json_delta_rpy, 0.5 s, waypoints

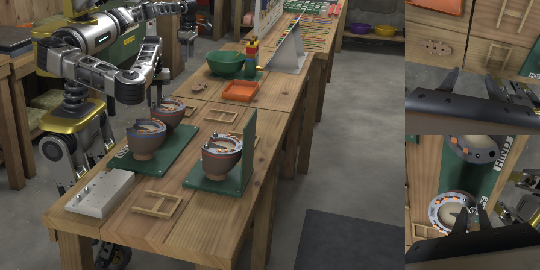R 296 -7 1009, 0 0 -100, -89 -47 0, 23. L 300 390 1063, 0 0 -100, -7 -100 0, 60. Base. Camera 864 -1457 1653, -23 87 -44, 96 27 2

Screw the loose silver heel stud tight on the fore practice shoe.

{"right": {"position": {"x": -0.2, "y": -0.3, "z": -3.5}, "rotation": {"roll": -0.3, "pitch": -0.2, "yaw": 53.4}}, "left": {"position": {"x": -0.2, "y": 0.0, "z": -0.1}, "rotation": {"roll": -0.3, "pitch": -0.2, "yaw": 0.2}}, "base": {"forward": 0.1, "left": 0.0, "turn_left": 0.0}}
